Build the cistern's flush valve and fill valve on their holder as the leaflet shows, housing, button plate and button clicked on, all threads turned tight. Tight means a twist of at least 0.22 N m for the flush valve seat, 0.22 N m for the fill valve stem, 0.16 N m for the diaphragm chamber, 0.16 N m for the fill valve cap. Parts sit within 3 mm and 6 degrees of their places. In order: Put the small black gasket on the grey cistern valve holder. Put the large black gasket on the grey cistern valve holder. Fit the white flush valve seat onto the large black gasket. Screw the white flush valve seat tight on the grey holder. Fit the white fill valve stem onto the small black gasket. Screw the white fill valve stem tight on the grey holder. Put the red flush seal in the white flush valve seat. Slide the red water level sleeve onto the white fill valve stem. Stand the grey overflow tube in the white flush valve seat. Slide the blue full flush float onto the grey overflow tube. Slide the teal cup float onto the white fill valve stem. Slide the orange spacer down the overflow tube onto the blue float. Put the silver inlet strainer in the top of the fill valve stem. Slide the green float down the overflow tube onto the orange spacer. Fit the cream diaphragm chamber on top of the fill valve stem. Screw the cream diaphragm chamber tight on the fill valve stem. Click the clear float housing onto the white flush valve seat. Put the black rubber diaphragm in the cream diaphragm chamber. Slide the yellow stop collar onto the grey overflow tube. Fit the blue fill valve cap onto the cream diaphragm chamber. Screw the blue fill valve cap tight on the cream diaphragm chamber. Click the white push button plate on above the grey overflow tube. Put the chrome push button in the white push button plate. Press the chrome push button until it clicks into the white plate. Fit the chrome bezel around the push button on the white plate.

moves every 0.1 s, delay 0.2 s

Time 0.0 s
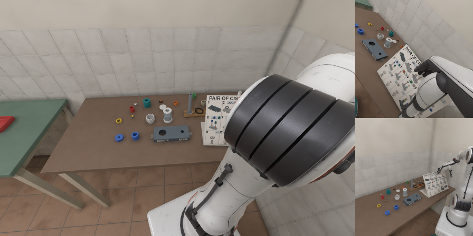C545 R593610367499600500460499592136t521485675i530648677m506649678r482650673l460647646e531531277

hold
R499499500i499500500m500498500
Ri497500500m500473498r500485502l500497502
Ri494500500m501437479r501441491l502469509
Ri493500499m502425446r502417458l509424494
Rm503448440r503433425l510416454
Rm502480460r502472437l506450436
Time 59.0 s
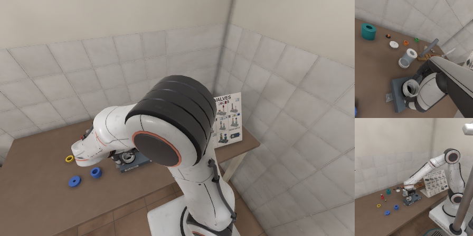C545 R436667346500600500527500596040t522524677i522608678m509562605r486557591l470556582e503535283

R501498498501469501500t500505500i500494500
Rt500499500i500494500
R501499500500498502500t500501500i500497500
R501499500500500501500t500505499i501493498m500500498r500501498l501500498
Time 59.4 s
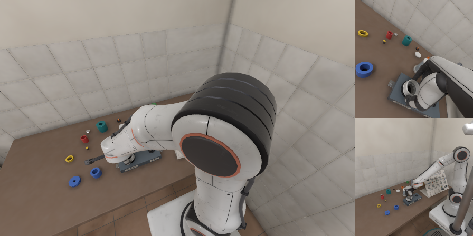C545 R436667346501600500465500594032t521529677i521604678m509562605r486557593l470556585e516532278

Rt501510499i502490498m500500495r500500496l501500496
Ri501490498r500500496
R501499500500501500500t500510498i501489498m500500495r500500496l501501496
R501499500500516500500m500500496r500500496l501501496
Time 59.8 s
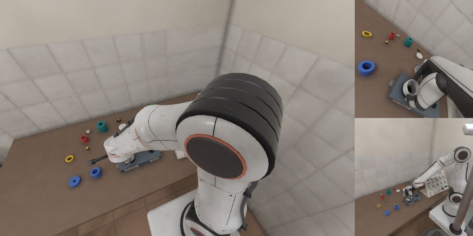C545 R436667346500600500463500593031t521530677i521603678m509562602r486557591l470556583e517532278

R501499500500535500500m500500496r500501496
R501499500501546500500m500500496r500501496l500501497
R501499500500551500500m500500496r499501496l500501497
R501499500500553499500m500500496r499501496l500501497
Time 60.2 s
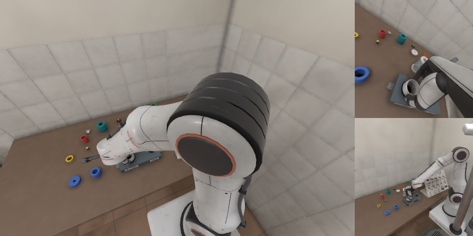C545 R436667346500600500488500599030t521531676i521603678m509562596r486557586l470557578e512532279

R501500500500555499500t501510499m500501496l500501497
R501500500499557499500
R501500500499557499500m500502498r500502498l500501498
R501500499499557499500
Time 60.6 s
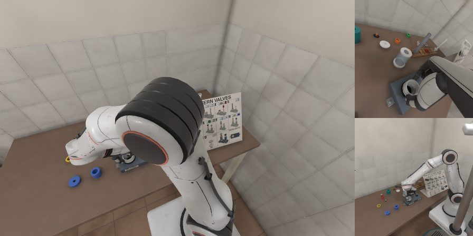C545 R436667346499600501562500578031t521530676i521602678m509562591r486558581l470558574e494538286

R501500499499557500500
R501500499499558500500r499502499
R502500499499557501500
R502500499498549501500t499506499i500494499r500501500
